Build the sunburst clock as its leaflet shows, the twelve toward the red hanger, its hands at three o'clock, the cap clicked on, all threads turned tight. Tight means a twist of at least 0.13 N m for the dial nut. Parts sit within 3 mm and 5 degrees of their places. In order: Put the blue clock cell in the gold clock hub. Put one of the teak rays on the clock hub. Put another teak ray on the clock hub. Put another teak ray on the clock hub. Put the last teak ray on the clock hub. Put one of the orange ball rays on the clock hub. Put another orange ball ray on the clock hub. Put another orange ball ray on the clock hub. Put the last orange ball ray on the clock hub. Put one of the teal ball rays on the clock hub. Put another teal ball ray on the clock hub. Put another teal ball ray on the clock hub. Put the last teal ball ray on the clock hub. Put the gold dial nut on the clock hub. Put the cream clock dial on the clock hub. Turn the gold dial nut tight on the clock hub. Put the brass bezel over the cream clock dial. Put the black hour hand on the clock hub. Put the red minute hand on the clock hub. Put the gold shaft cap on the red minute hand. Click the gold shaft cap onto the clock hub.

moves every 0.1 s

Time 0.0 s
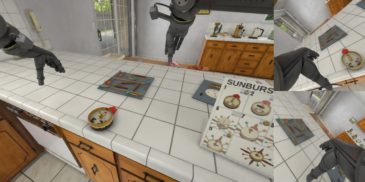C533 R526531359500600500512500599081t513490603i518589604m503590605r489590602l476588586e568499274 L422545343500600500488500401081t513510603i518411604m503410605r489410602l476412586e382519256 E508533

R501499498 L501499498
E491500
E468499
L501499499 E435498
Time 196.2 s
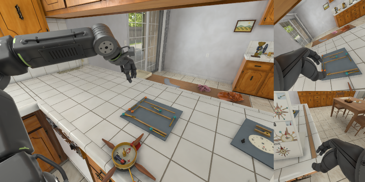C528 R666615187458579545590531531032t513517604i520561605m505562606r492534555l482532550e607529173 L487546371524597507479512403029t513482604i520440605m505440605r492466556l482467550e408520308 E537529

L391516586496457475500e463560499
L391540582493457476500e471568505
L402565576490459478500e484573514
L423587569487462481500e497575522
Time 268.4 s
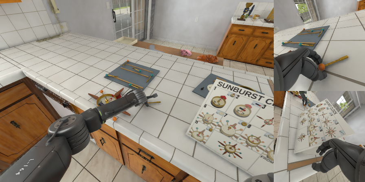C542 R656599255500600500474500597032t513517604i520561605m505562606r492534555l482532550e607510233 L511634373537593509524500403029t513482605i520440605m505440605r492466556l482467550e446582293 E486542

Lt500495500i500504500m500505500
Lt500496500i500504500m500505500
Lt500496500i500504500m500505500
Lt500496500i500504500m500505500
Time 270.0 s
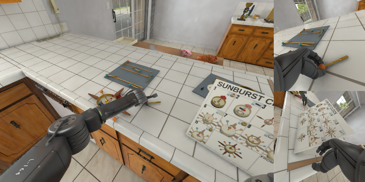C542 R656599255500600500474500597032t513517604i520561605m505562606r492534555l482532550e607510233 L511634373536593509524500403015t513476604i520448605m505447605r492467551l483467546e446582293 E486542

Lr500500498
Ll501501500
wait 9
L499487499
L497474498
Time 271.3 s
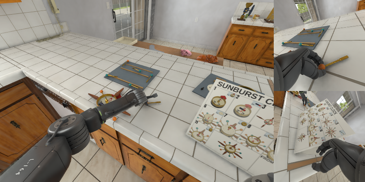C542 R656599255500600500474500597032t513517604i520561605m505562606r492534555l482532550e608510233 L511634373537593509524500403015t513476605i520448605m505447605r492467550l483468546e446582293 E486542

L486460495500499499500e477483506
L472453491500497499500e462480505
L454452488499495498500e446480500
L440457484499494498500e438485494
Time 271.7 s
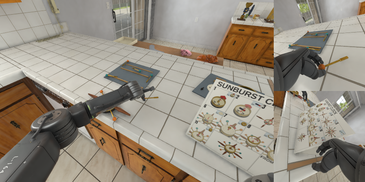C542 R656599255500600500474500597032t513517604i520561605m505562606r492534555l482532550e607510233 L505622372537592510526500403015t513476605i520448605m505447605r492467550l483468546e435577295 E486542

L430467482498494497500e433488487
L425475480498493497500e432492480
L422485479498493497500e434495474
L420492479498493497500e436498468
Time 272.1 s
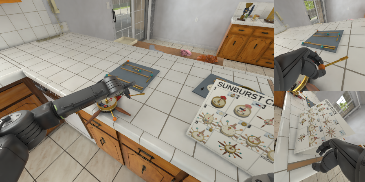C542 R657599255500600500474500597032t513517604i520561605m505562606r492534555l482532550e608510233 L481611366539591512534498406015t513476605i520448605m505447605r492467550l483468546e413574289 E486542

L420497479498493497500e440500463
L419499478498494497500e444498460
L419500478498493497500e447496456
L419502478498493497500
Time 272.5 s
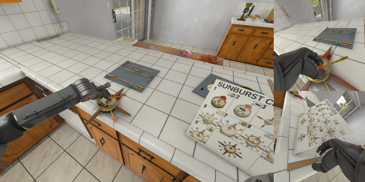C542 R657599255500600500474500597032t513517604i520561605m505562606r492534555l482532550e608510233 L455610359541590514541495409015t513476605i520448605m505447605r492467550l483468546e394573276 E486542

L419505478498493497500
L420510479499493497500
L422518480499493497500
L427525481499493497500e475500458
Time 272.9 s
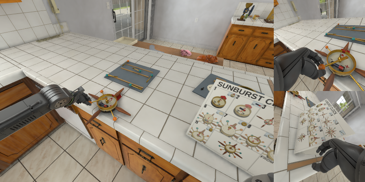C542 R657599255500600500474500597032t513517604i520561605m505562606r492534555l482532550e608510234 L430613352544589516548492413015t513476605i520448605m505447605r492467550l483468546e382573260 E486542

L442533485499494498500
L460539490
L481539496
L495535499500499500500
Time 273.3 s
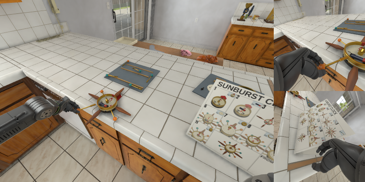C542 R657599255500600500474500597032t513517604i520561605m505562606r492534555l482532550e609510234 L415625349545588517552490415015t513476605i520448605m505447605r492467550l483468546e378575252 E486542

L501523500
L502512500
hold
hold
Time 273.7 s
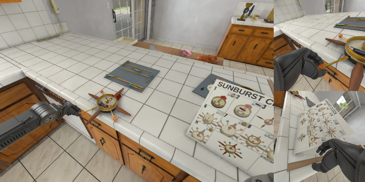C542 R657599255500600500474500597032t513517604i520561605m505562606r492534555l482532550e608510234 L415631349544588517553490416015t513476605i520448605m505447605r492467550l483468546e379578252 E486542

hold
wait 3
L502499500
L504499502500499499500
L506499503
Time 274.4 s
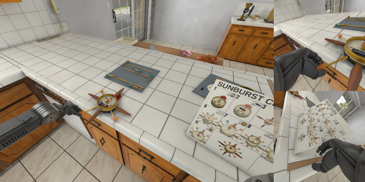C542 R657599255500600500474500597032t513517604i520561605m505562606r492534555l482532550e608510234 L416631350545588518553490416015t513476605i520448605m505447605r492467550l483468546e379578253 E486542

L506500503
hold
hold
L500499499
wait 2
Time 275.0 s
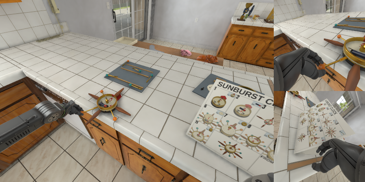C542 R657599255500600500474500597032t513517604i520561605m505562606r492534555l482532550e608510234 L417631351545588518553490416015t513476605i520448605m505447605r492467550l483468546e380579254 E486542

L500499499
L502499500
L504500501
L505500502
L505500502
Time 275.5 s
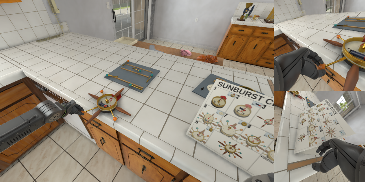C542 R657599255500600500474500597032t513517604i520561605m505562606r492534555l482532550e608510234 L419631351545588518553490416015t513476605i520448605m505447605r492467550l483468546e381579255 E486542

L505499502
L505499502
L506499502
L506499502
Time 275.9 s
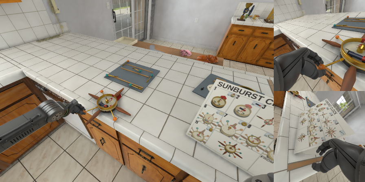C542 R657599255500600500474500597032t513517604i520561605m505562606r492534555l482532550e608510234 L420631352545588518553490416015t513476605i520448605m505447605r492467550l483468546e382580256 E486542

L506499502
L505499502
L505499502
L504499502
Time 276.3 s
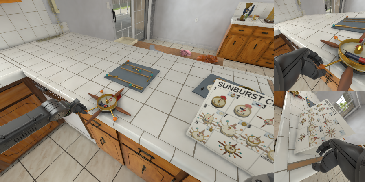C542 R657599255500600500474500597032t513517604i520561605m505562606r492534555l482532550e608510234 L422631353545588518553490416015t513476605i520448605m505447605r492467550l483468546e383580258 E486542

hold
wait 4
L501500499
hold
hold
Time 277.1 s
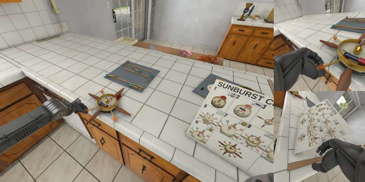C542 R657599255500600500474500597032t513517604i520561605m505562606r492534555l482532550e608510234 L423631354545588518553490416015t512476604i520449605m505447605r492467550l483468546e383580258 E486542

hold
Lt501494499i500503499m500503499
Lt500501500i500501500m500501500
Li500499500m500499500
Lt500501500i500498500m500498500
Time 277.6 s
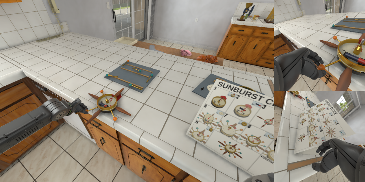C542 R657599255500600500474500597032t513517604i520561605m505562606r492534555l482532550e608510234 L423631354545588518553490416017t512478605i520449605m505447605r492467550l483468546e383580258 E486542

Lt500501500i500497500m500497500
Lt500502500i500496500m500497500
Lt500506500i500492500m500493500r500500502l500500501
Lt500505500i500493500m500494500
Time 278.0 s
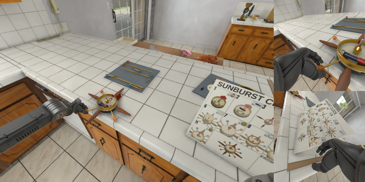C542 R657599255500600500474500597032t513517604i520561605m505562606r492534555l482532550e608510234 L423631354545588518553490416024t512480605i520444605m505443605r492467550l483468546e383580258 E486542

Lr499499504l499499503
hold
Lt501500500i500499500r500499503l500500502
L500499499r500500502l500500501
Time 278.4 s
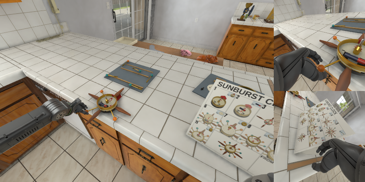C542 R657599255500600500474500597032t513517604i520561605m505562606r492534555l482532550e608510234 L423631354545588518553490416032t513483605i520439605m505438605r492466555l482468549e383580258 E486542

Ll500500501
hold
L497494498
L492485496e493489495
L487476494
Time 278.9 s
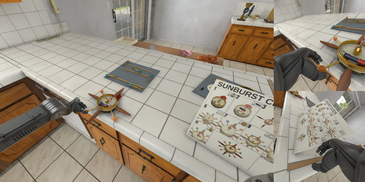C542 R657599255500600500474500597032t513517604i520561605m505562606r492534555l482532550e608510234 L422628353545588518553490416032t513483605i520439605m505438605r492466555l482467550e382579258 E486542

L484472493
L486476493
L491484495
hold
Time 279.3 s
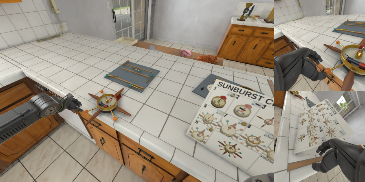C542 R657599255500600500474500597032t513517604i520561605m505562606r492534555l482532550e608510234 L418621352545588518553490416032t513483605i520439605m505438605r492466555l482467550e380575255 E486542

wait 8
L499499499
hold
hold
L499488499
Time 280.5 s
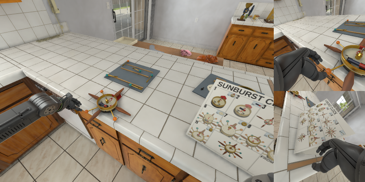C542 R657599255500600500474500597032t513517604i520561605m505562606r492534555l482532550e608510234 L418621352545588518553490416032t513483605i520439605m505438605r492466555l482467550e379575255 E486542

L500476499
L500469499
L500469498
L500478498
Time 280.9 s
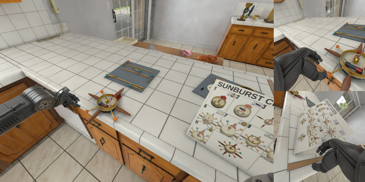C542 R657599255500600500474500597032t513517604i520561605m505562606r492534555l482532550e608510234 L418612352545588518553490416032t513483605i520439605m505438605r492466555l482467550e379572255 E486542

L500487499
hold
hold
hold
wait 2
